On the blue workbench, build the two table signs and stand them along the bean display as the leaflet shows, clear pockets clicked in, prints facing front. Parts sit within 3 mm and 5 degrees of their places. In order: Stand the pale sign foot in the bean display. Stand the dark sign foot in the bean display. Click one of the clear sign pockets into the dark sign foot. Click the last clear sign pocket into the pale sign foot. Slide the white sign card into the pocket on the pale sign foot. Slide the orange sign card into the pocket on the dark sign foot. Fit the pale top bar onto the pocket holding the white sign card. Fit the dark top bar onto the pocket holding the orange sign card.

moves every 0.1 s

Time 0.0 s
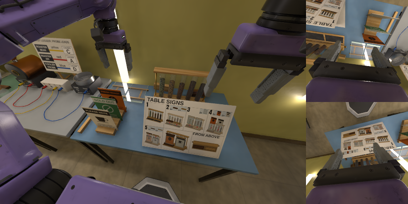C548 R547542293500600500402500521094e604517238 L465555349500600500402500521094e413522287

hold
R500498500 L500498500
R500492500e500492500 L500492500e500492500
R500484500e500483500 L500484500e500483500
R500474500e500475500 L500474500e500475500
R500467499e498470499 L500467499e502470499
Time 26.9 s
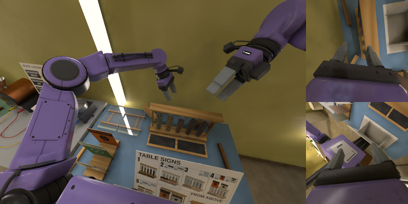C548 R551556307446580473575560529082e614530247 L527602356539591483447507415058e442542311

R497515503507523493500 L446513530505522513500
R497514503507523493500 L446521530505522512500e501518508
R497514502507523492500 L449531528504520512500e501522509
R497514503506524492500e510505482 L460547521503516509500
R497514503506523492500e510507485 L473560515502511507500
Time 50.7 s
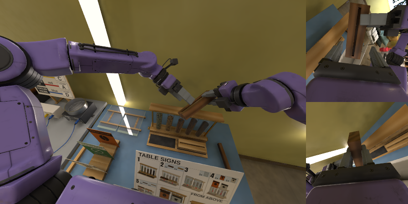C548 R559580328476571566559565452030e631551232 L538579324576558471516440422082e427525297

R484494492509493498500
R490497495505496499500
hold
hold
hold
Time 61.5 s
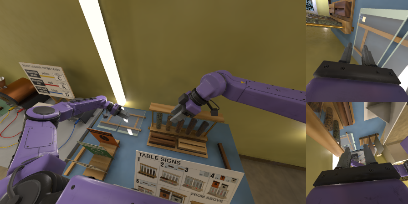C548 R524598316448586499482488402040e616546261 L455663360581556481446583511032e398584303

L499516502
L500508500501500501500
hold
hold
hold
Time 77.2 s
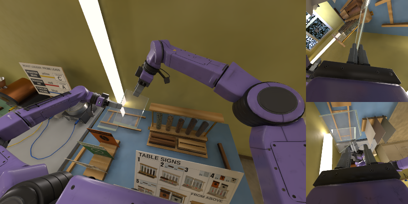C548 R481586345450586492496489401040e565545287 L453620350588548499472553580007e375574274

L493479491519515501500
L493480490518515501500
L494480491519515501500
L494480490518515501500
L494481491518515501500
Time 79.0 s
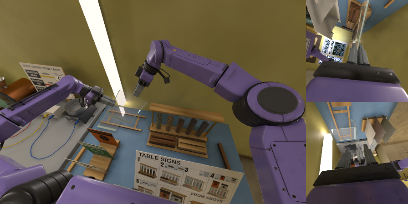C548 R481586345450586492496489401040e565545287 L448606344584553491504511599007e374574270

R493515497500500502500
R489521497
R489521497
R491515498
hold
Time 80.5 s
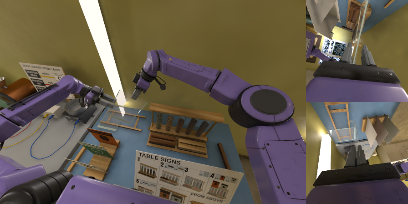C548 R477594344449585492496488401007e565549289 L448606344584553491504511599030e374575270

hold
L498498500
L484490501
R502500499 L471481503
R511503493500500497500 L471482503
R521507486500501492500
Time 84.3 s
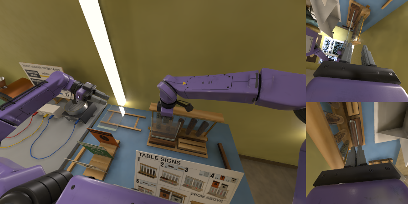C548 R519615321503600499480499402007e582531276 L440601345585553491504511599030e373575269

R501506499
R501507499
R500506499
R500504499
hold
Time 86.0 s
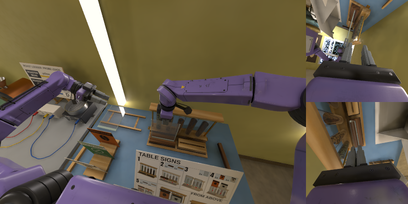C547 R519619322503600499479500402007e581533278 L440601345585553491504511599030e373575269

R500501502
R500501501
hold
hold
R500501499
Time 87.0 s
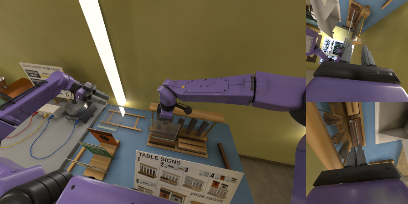C548 R519619321503600499479500402007e581533277 L440601345585553491504511599030e373575268

hold
hold
R500499500499500500523
hold
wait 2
R500495500 L500502500500502501500
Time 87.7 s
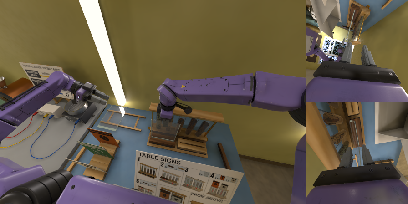C548 R519619321503600498479499402030e581533278 L440601345585553491504511599030e373575269

R501484500 L501507501501506504500
R503470501501498501500 L502513503502511507500
R508458506503494503500 L502520504502515510500
R515453511505488505500 L503524505503519513500
R521453516507483507500 L503526506503520514500
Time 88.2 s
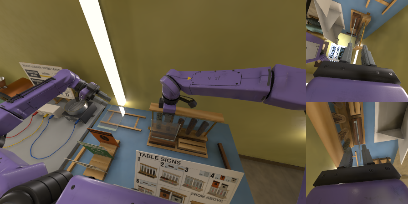C548 R521607323501600501485501401030e585529273 L440606346577560480517510598030e376571276

R526456518508480509500 L503526507504521515500
R527458519508479510500 L502526507504521515500
R528458520509478510510 L501526507504522515500
R528458520509478509500 L501526507503522514500
R528458520509478509500 L501526508503522514500
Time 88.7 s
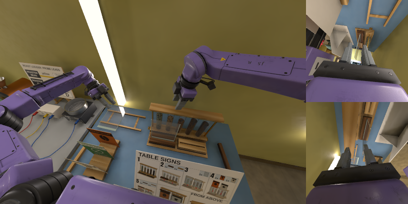C548 R531590330486598511513512402040e598529265 L441617349555575463544511589030e385565290

R528458520509478509500 L501526508503521515500
R529457520509478510500 L501525508503521515500
R529457520509478510500 L501525508503521515500
R530456520509478510500 L500525508503521515500
R530456520509478510500 L500525509503521515500
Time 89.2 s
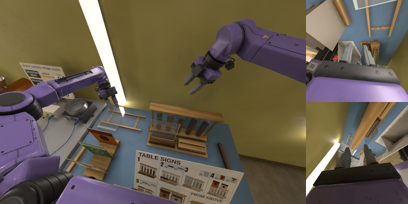C548 R543572338469594515539528412040e606532261 L441627352526585454565520573030e396563301

R531454521510478510500 L500525509503521515500
R531454521510478510500 L500524509502521515500
R532454521510478510500 L500524509502521516500e530505520
R532454520509478511500 L501524509502521516500e529508518
R530457519509479510500 L501524509502521516500
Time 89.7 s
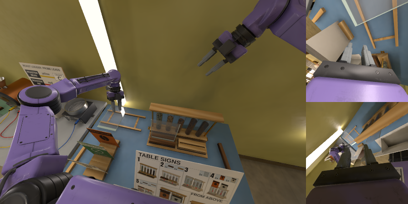C548 R555554347451586515558545432040e606534263 L441637356494588453578533553030e408564310

R526463517508482509500 L501524510502521516500
R519471513506486506500 L501524510501520516500
R511483507504492504500 L501523510501520517500
R505492503 L501522509501520517500
L501522509501520517500
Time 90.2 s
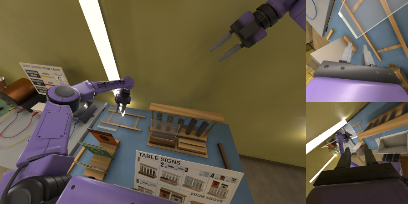C548 R563543352441580511564555447040e600534269 L442647360462584461580551530030e421569316

L502522509501520517500
L502522510500520517500
L502522510500520517500
L502522511500520517500e532523505
L503522511500520517500e530524502
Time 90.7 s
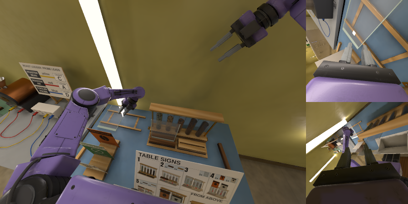C548 R563543352441580512564555447040e599534269 L442656364434571475572569509030e434576319

L504522510501520518500e530527501
L504522511501520517500
L503525511501519517500
L500526510500517515500
L496527506500512511500
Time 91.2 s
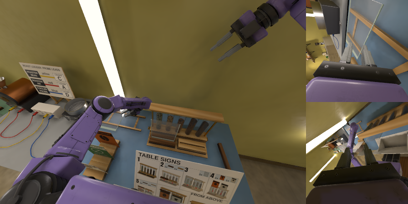C548 R563543352441580512564555447040e599534269 L443665368415553495553584492030e446587318

L494524503
L494517501
L496510501
hold
hold
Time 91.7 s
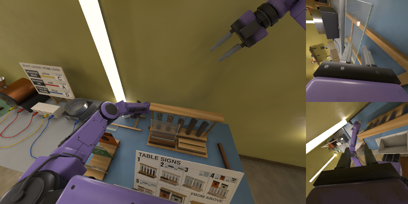C548 R563543352441580512564555447040e599534269 L442672369413548500548587489030e449593317

hold
L493504500
L486508500
L481511500
L481511500
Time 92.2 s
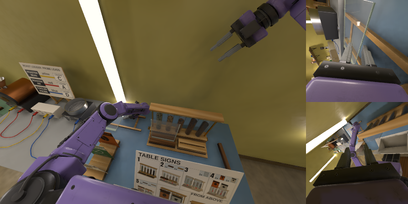C548 R563543352441580512564555447040e599534269 L437674369413548500548587489030e448594317

L483507501
L485503502
L490499502
L492495501
L494487501500501500500e487488503
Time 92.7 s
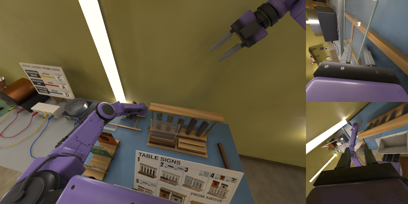C548 R563543352441580512564555447040e599534269 L433675370413549501548587489031e445594317

L495477501e483481504
L495470501
L493467502
L491467502
L490469502
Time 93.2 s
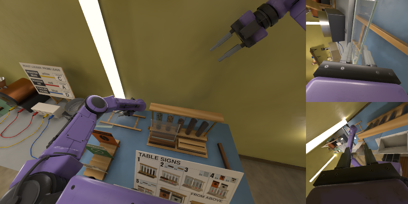C548 R563543352441580512564555447040e599534269 L430663370413549502548587489031e438585319

L492478501
hold
hold
hold
L500499500
L500499500500500500469
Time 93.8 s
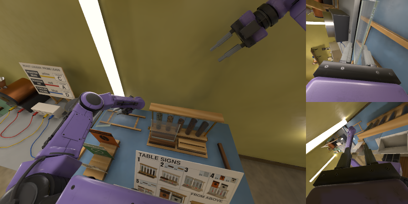C548 R563543352441580512564555447040e599534269 L428659371413549501548587489031e435580319

hold
hold
hold
L500492500
L500479500
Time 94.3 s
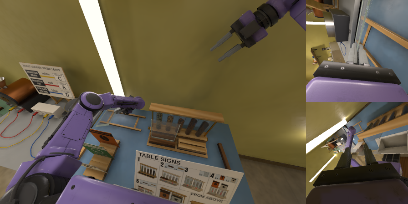C548 R563543352441580512564555447040e599534269 L429659371413549501548587489007e435580319

L500461500e487472498
L502445499e485464497
L507437495502502499500e482455494
L516435492503505496500e481452491
L526440486505509493500
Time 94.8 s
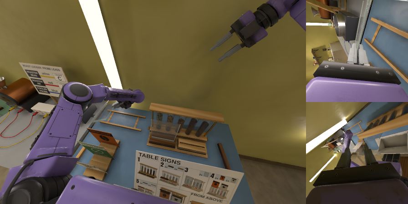C548 R563543352441580512564555447040e599534269 L430639370414551504550586489007e429565317

L536448481507512490500
L544455478509514488500
L549460476510515487500e485465484
L550462475510516486500e487472485
L551463475510516486500e488476486
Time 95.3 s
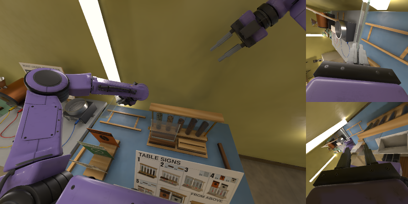C548 R563543352441580512564555447040e599534269 L447621362427563526562578488007e421549311

L551463476510517486500
L552463477510517486500
L553464478510518487500
L554464480510518488500e500486492
L555464482510518488500
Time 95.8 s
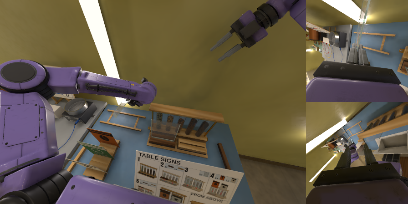C548 R563543352441580512564555447040e599534269 L468607353449569551572567482007e419541306

L555464485510519489500
L556465487511519490500
L556465489511520490500e510494500
L557465491512520491500e512497503
L558465492511521491500
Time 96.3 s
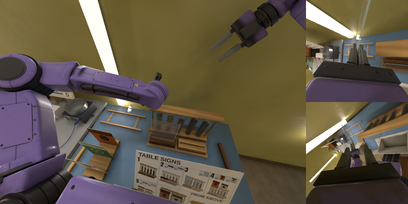C548 R563543352441580512564555447040e599534269 L490593347475566571575559471007e422538305

L558465493512521492500
L558465493511521491500
L558465493512520492500e516502506
L558465493512520491500
L558465492512520492500
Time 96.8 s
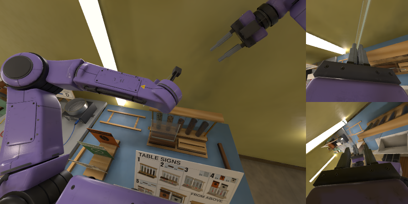C548 R563543352441580512564555447040e599534269 L513579345504556583572556459007e428538307

L558464492512521492500e517505506
L554467492511520492500e516506506
L546471493509517493500e514506506
L534478494507512494500e510504504
L521486496505508496500
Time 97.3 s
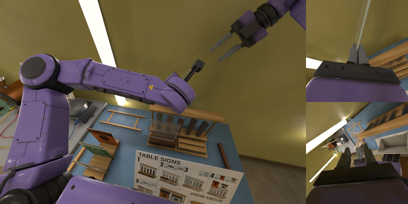C548 R563543352441580512564555447040e599534269 L532567342530543585566556449007e434539309

L512492498
hold
hold
hold
hold
R494508501500499500500 L500499500501500500500
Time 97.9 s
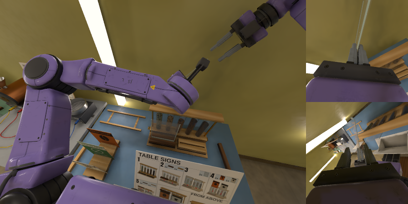C548 R563543352441580512564555447040e599534269 L536565341534540585565555448007e435540309

R489516503499499500500
R485521503
R484521503499499501500
R485520503
R486518502
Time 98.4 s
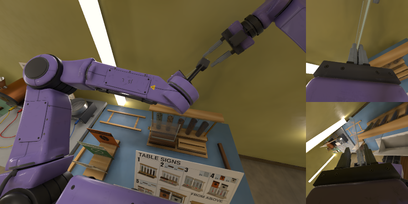C548 R558550353441580510565555447040e601537270 L536565342534540585565556448007e435540309

R490513501
hold
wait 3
R500499499500500500460
hold
hold
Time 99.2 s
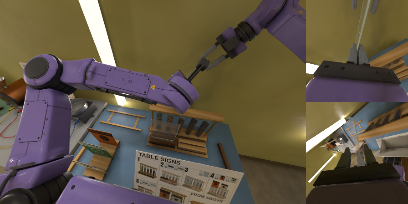C548 R556553353440580510565555447040e602538270 L536565342534540585565556448007e435540309

hold
R500500500
hold
hold
hold
L499499499500500500523
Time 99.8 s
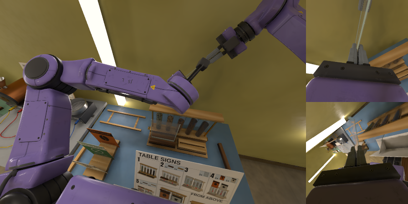C548 R556553353440580510565555447007e602538270 L536565342534540585565556448007e435540309

hold
hold
hold
L499500498
L497496490
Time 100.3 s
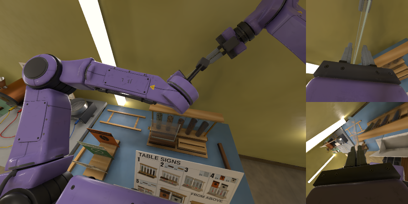C548 R556554353441580510565555447007e602538270 L535565341534540585565556448030e434539309

R500499499500499500500 L493492481
R501498495501495499500 L490487473e494488492
R503497491503490498500 L489486472
R505496486505485498500 L491490479
R507496483506481497500
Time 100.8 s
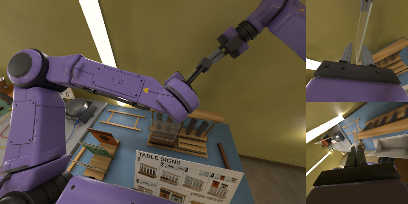C548 R557553351442581506572555457007e602537270 L532561332534540585565556448030e432535307

R509497481506478496500
R509496481506477496500
R509496481506477496500
R508495480506477496500
R508495480506477496500
